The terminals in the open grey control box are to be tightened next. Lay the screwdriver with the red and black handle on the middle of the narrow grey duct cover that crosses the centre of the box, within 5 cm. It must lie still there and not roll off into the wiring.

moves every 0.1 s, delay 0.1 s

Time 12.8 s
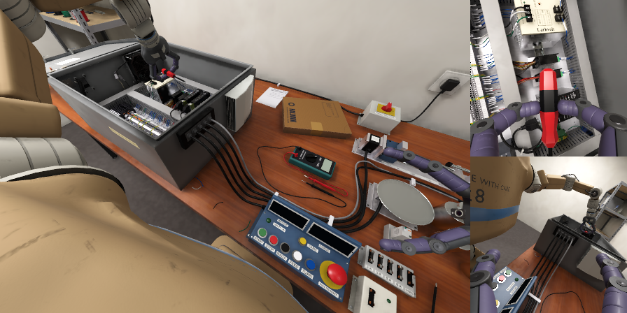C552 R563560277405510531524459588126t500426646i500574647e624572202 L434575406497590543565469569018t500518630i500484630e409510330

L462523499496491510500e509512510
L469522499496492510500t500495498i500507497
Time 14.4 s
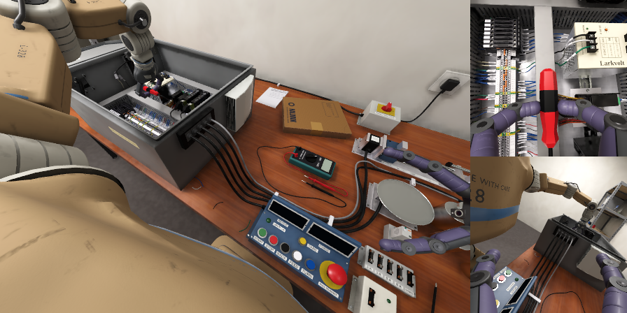C552 R563561277405510531524459588126t500426646i500574647e624572202 L411592407470590531555490583018t500518630i500484630e415519336

hold
L498501500500500501500
L494508503498500502500
L491515505497500503500
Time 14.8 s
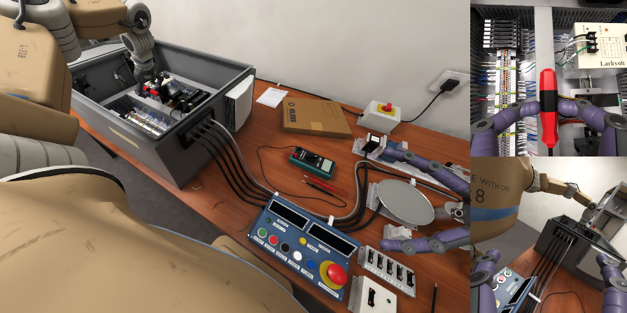C552 R563560277405510531524459588126t500426646i500574647e624572202 L411593407470590531555490583018t500518630i500484630e416520336

L491519506496499503500
L492521505495499503500
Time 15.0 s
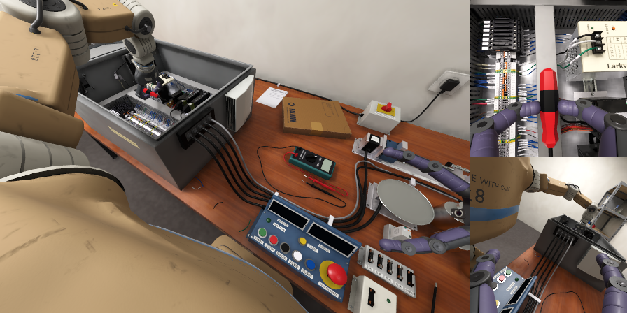C552 R563561277405510531524459588126t500426646i500574647e624572202 L409596408468590528555494583018t500518630i500484630e419522338

L495519503i500504498e523524509
L499514500500500501500e507518505
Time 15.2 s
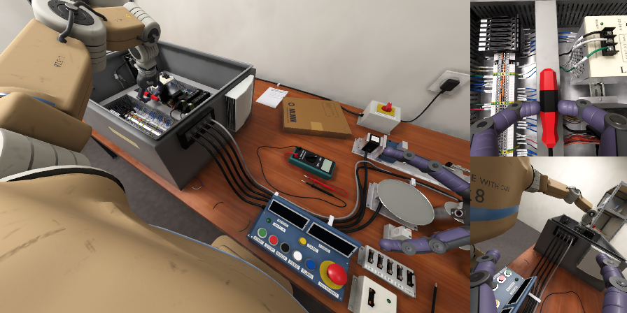C552 R563561277405510531524459588126t500426646i500574647e624572202 L407602410465591524554499584018t500518630i500484630e426526341

L501509496
L504504494
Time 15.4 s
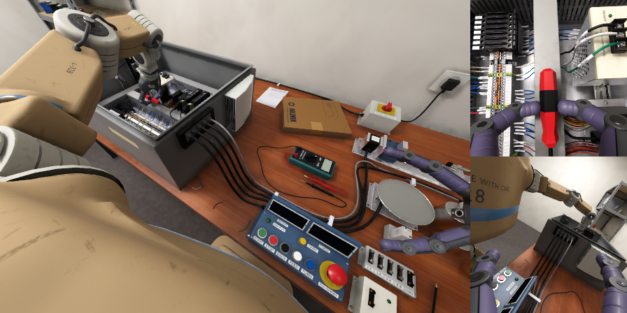C552 R563560277405510531524459588126t500426646i500574647e624572202 L406605410465591523554500584018t500518630i500484630e427530342

L507501493
L508500493
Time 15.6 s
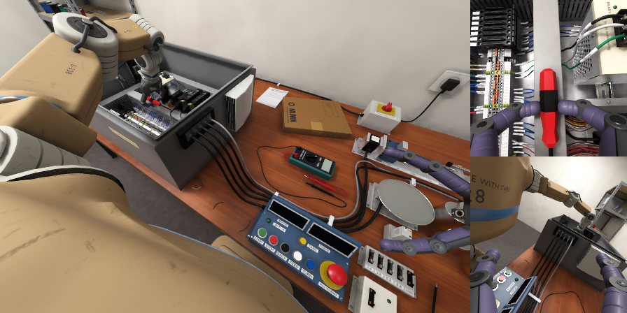C552 R563560277405510531524459588126t500426646i500574647e624572202 L407607410464590524554500584018t500518630i500484630e426531341

L506499494
L504499496
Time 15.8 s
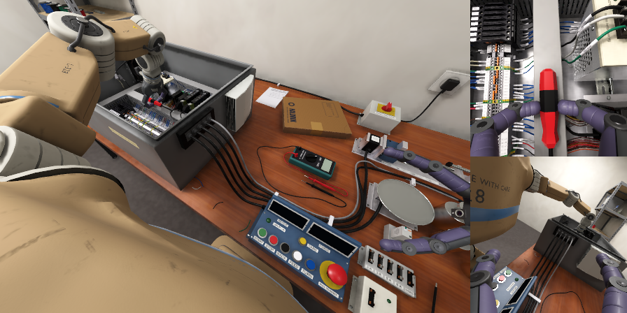C552 R563560277405510531524459588126t500426646i500574647e624572202 L409607409464590524554500584018t500518630i500484630e425530341

L502500497
hold
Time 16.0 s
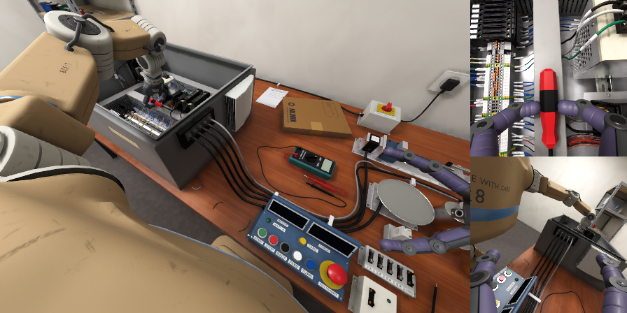C552 R563560277405510531524459588126t500426646i500574647e624572202 L409607408464590524554499584018t500518630i500484630e424530341

Lt500497499i500505498
L500499498t500496499i500506498
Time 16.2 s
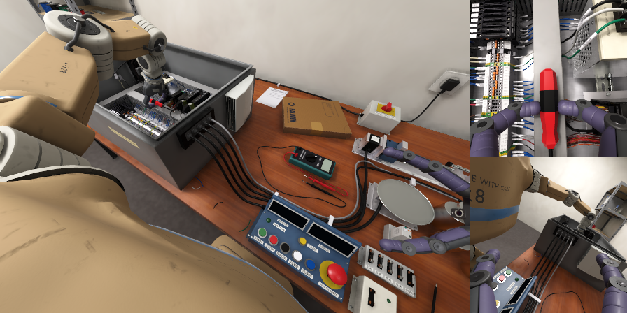C552 R563560277405510531524459588126t500426646i500574647e624572202 L410607408464590524554499584018t500518629i500484630e424530341

Lt500498499i500503499
Lt500499500i500501500
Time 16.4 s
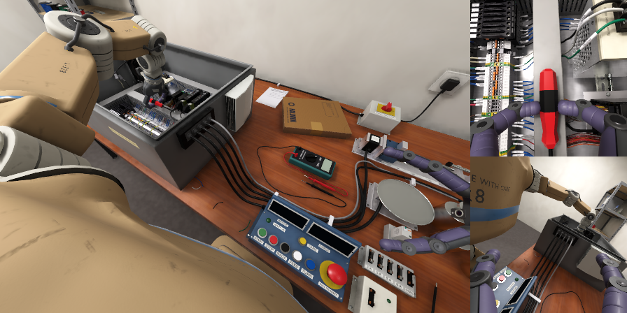C552 R563560277405510531524459588126t500426646i500574647e624572202 L410607408464590524554499584017t500518629i500484630e424530341

Lt500502500i500498500
Lt500504500i500496500
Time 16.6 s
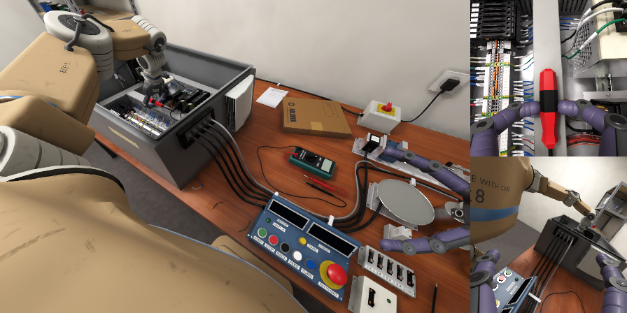C552 R563560277405510531524459588126t500426646i500574647e624572202 L410607408464590524554499584018t500518629i500484630e424530341

Lt500508500i500492500
Lt500508501i500491501
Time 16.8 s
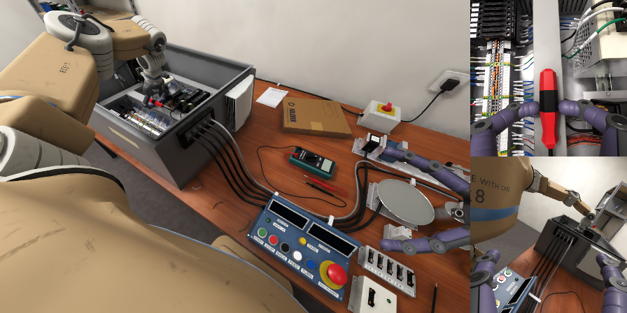C552 R563560277405510531524459588126t500426646i500574647e624572202 L410607408464590524554499584022t500520629i500482630e424530341

Lt500508502i500491501
Li500493501
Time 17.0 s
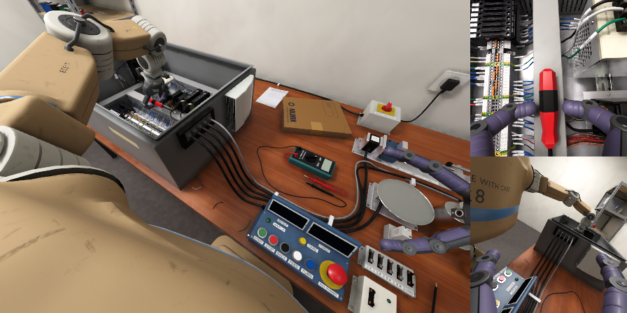C552 R563560277405510531524459588126t500426646i500574647e624572202 L410607408465590524554499584031t500525629i500477630e424530341

Lt500502501i500494501
Lt500498500i500499501
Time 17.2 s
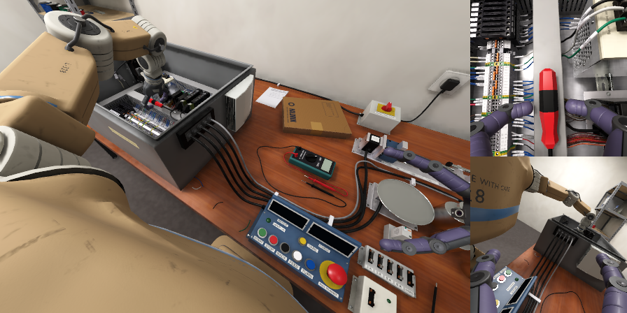C552 R563560277405510531524459588126t500426646i500574647e624572202 L410607408464590523554500584040t500529631i500473630e424530341

Lt500497499i500502500
L500498498i500503500
